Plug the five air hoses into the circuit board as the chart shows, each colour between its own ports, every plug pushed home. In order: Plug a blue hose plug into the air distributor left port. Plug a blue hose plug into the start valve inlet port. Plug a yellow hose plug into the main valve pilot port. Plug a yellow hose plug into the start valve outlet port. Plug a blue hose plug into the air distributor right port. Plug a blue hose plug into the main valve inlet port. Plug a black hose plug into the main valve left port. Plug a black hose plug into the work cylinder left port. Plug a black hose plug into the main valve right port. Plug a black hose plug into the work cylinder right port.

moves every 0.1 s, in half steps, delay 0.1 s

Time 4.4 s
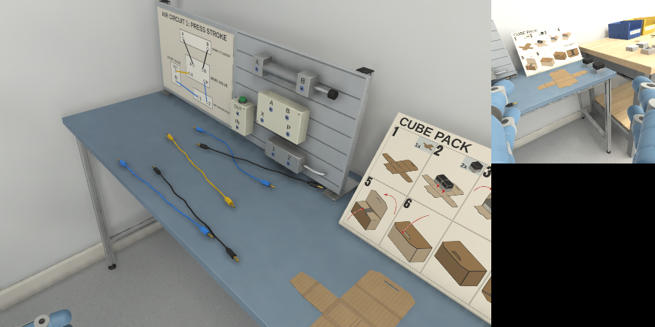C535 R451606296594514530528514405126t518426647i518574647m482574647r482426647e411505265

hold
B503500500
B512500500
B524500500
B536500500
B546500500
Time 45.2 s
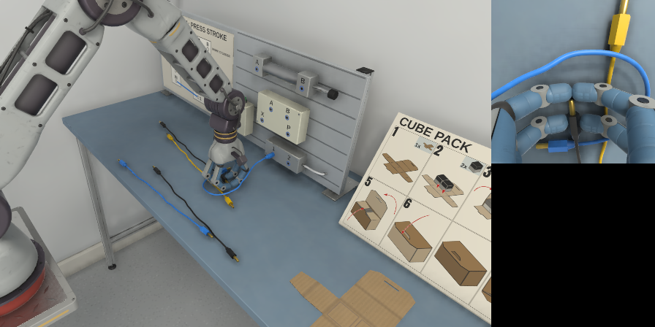C535 R491659454503600496417500444000t518492631i518506631m482514630r482486630e440526414

Rt500505499i500494499
Rt500505499
hold
R500504500500498500500t500506498
hold
R500506500500500500500t500506494i500490492m500492496r500509495
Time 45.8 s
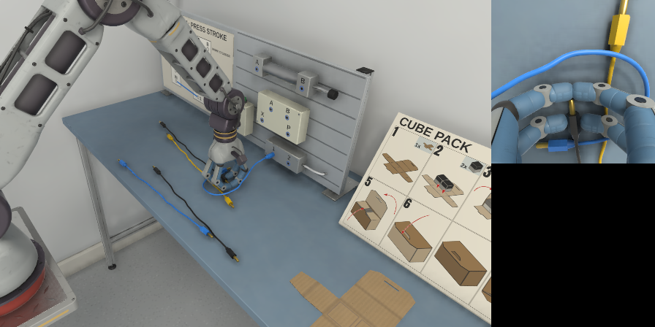C535 R491658454503600496418500443000t518494632i518506633m482515630r482486631e440526414

R500504500498500499500t500515487i500478481m500479487r500522486
R500504500491500495500t500522479i500467468m500470476r500530475
R499500502488500490500t500523479i500466467m500470475r500530475
R499500502t500522480m500470477r500529476
Rm500471480r500528477
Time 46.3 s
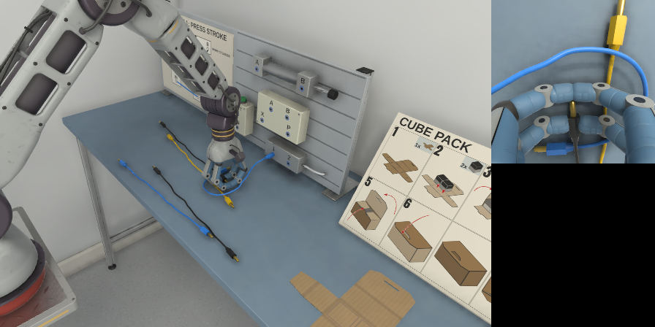C535 R491659454507599490418500443000t519496630i518505631m482512627r482490628e439526416

Ri500467468
hold
hold
R502482501500504500500
R503462505500506500500
R511452524502510501500m500472479
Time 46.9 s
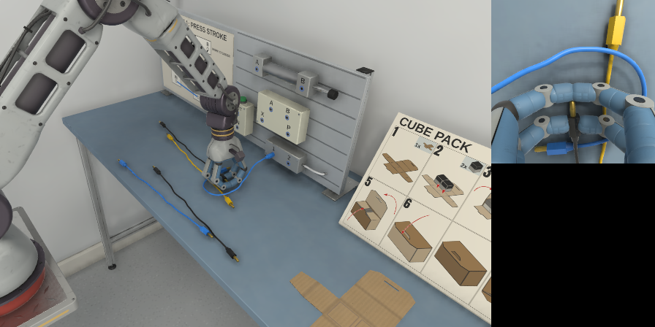C535 R491657454507599490417500444000t519496630i518504631m482511627r482489628e438526415

R522456549502512501500
R532476566501512503500
R534498573503512503500t500520482i500469471m500473481r500527479
R528524559504512501500t500516486i500474477m500477486r500523484
R520538538502510501500t500512489i500479482m500482490r500518488
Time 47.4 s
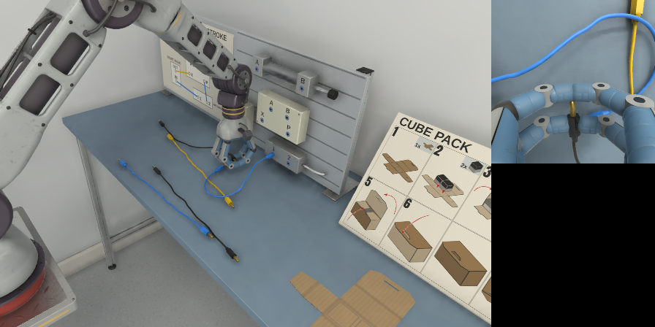C535 R498649467505599491412500453000t519495630i518504631m482511627r482489628e440529420

R509542519502506501500t500508492i500484488m500487494r500513492
R502536507502504501500t500504495i500491493m500493498r500508496
R500520500t499500499i500498498m500499501r500503499
Rt499499499i500500499m500501501r500501499
Ri500500499
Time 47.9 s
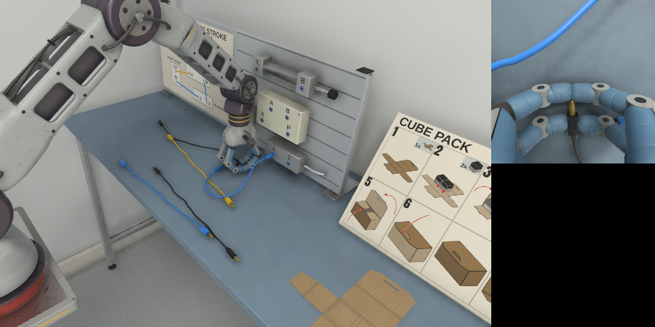C535 R500658472503600491409499458000t519493630i518504630m482511628r482487631e444537425

Rt500500499m500499500r500502498
hold
Ri500500499m500499500
Rt500494501i500507501m500503500r500498500
Rt500484502i500518502m500508501r500491501
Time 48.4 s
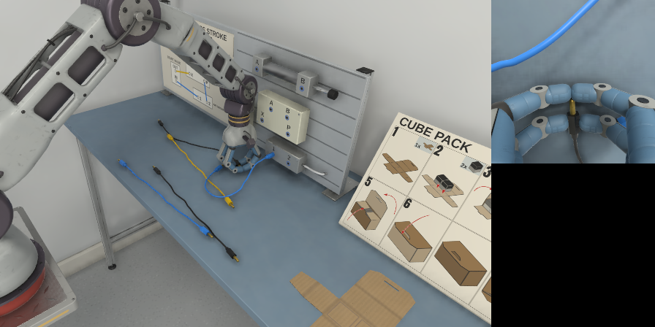C535 R500658472504600492409500458000t518492629i518505629m482513630r482487630e444537425

Rt500481502i500522502m500511501r500488501
hold
Rt500494499i500508499
Rt500499499i500502499
hold
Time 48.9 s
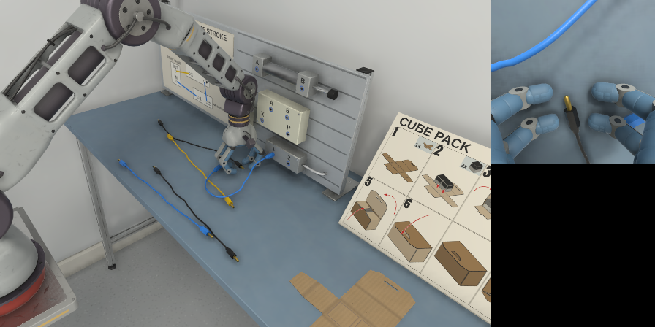C535 R500658472504600492409500458038t518472631i518527631m482524631r482476631e444537425

Rt500501500i500499500
Rt500502500
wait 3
Rt500501500i500499500
R500494500502502501500
R498478499503508499500
R495466496505516497500
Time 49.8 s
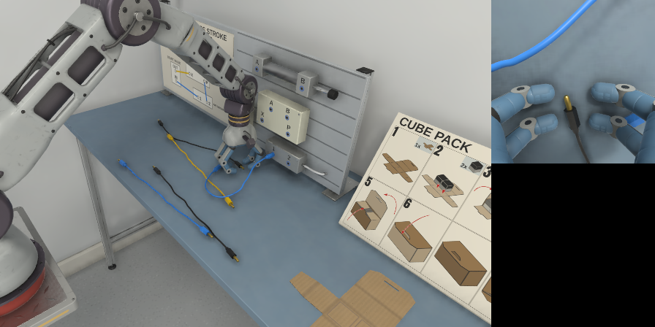C535 R500658472503600492409500459035t518475630i518526630m482525631r482475631e444537424

R490468497514526496500
R487474494521536494500
R483478493521542494500
R481480494520546496500
R477484493517548499500
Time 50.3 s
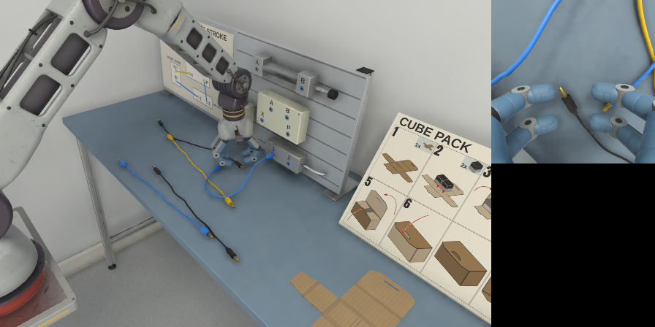C535 R497650471508600504401508486034t518475630i518525630m482525631r482475631e439527418

R475486492511548504500
R475486494509548505500
R475488494506550506500
R473490494501550509500
R473490494496548511500
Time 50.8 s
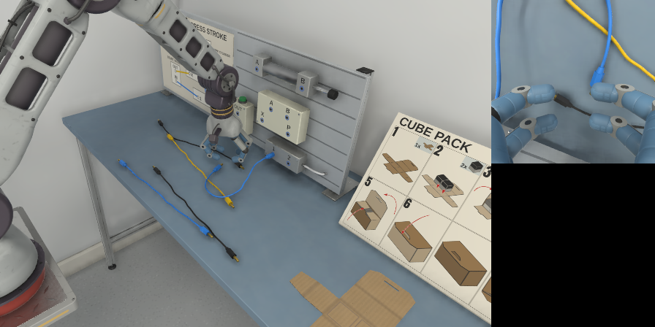C535 R491646470510599510406506533034t518475630i518525630m482525631r482475631e433521413

R473488494493544515500
R473492494491542516500
R475498494489536515500
R480506496488530513500
R488514498491522508500
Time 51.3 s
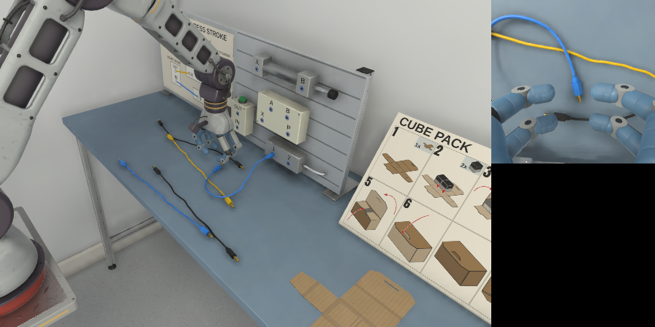C535 R483644468500600500426500568034t518475630i518525630m482525631r482475631e432521414

R494518500497514503500
R496512499499508502500
hold
hold
R501506498497490501500m500499500r500501500
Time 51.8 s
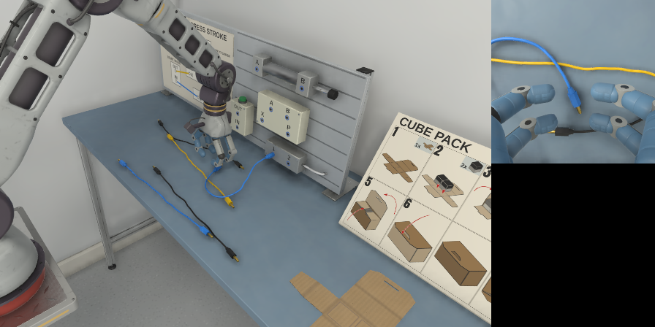C535 R481647467496600497436500577034t518475630i518525630m482525631r482475631e433523416

R499514496497482501500t500504500i500496500m500496500r500504500
R495520494497478503500t500503499i500495499m500495498r500505498
R496522492494474505500t500510496i500484493m500485493r500516492
R498524493494472505500t500501500i500499500m500499500r500501500
R498524493495474503500t500502499i500494498m500494498r500506498
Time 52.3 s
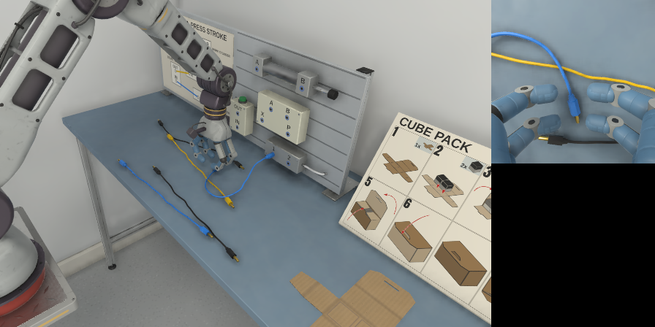C535 R480650466494600493424500565024t518480629i518519629m482519629r482481629e435525418

R499522496496480501500t500497503i500506504m500506504r500493504
R499522497497484501500
R501524498497490501500
R500524500t500499500
R500516500500500500500i500501500
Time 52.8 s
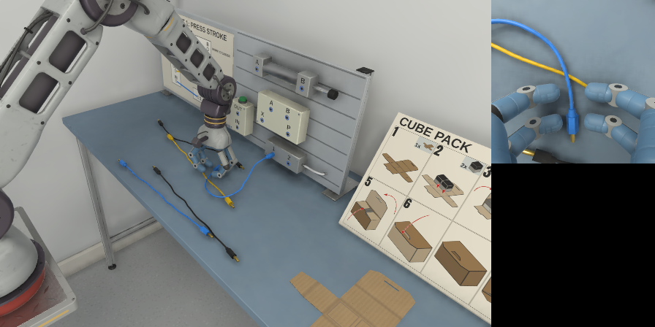C535 R480657465493599489414500551024t518480631i518520631m482520631r482480630e437528421

hold
Rm500502501
hold
Rt500502500i500498500m500499501r500501501
Rt500505500i500495500m500496501r500504501
Rt500505500
Rt500504500i500495500m500496501r500504501
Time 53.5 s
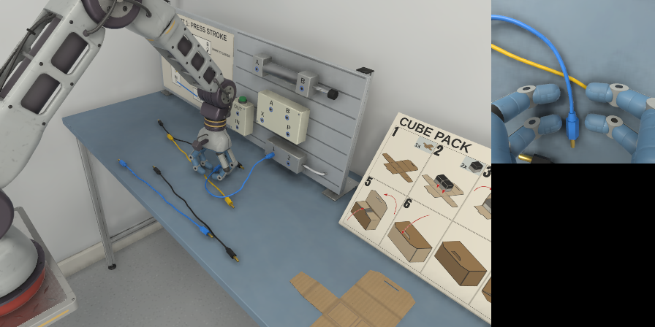C535 R480658465494599489414500550022t518481630i518520631m482519630r482480630e437529422

Rt500503500i500495500m500496501r500505501
Ri500495500m500496500
Rt500503500i500495500m500495500r500505500
Rt500503500i500495499m500496500r500505500
Rt500503500i500495499m500501500r500500501
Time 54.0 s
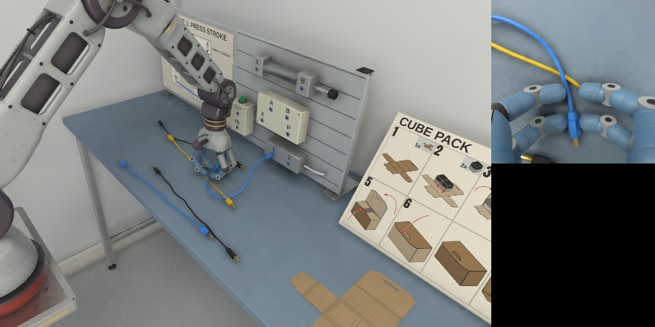C535 R480658465494599489414500551011t518486631i518513631m482514630r482486630e437529422

Rt500504500i500495500r500499500
Rt500504500i500495500
Rt500504500i500495500
Rt500504500i500495500m500501501
Rt500504500i500499500
